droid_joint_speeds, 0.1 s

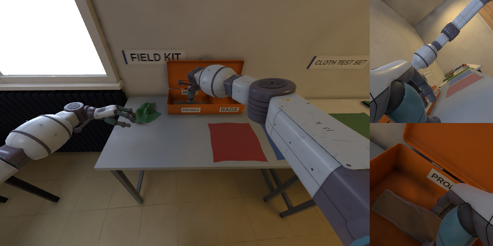R joints 104 9 -100 40 79 -56 37, 981 -46 861, -22 0 -97, 97 0 -22, 40, tips 21 28 153, 30 89 154, 6 90 155. L joints 62 55 -45 76 -33 70 87, 713 302 935, 10 -69 -72, -10 71 -70, 30, tips 21 -33 153, 30 -83 154, 6 -83 154. Torso joints 482. Base. Head 0 45. Camera 196 0 1448, 71 0 -71, 0 -100 0

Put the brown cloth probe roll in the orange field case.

[-0.05, -0.04, 0.10, -0.16, 0.13, -0.03, -0.18, 0.78, 0.000, 0.000, 0.000, 0.000, 0.000, 0.000, 0.000, 0.000, 0.000, 0.00, 0.00, 0.00, 0.00, 0.00, 0.00, 0.00, 0.75, 0.000, 0.000, 0.000, 0.000, 0.000, 0.000, 0.000, 0.000, 0.000, 0.000, 0.000, 0.000, 0.00, 0.00, 0.00]
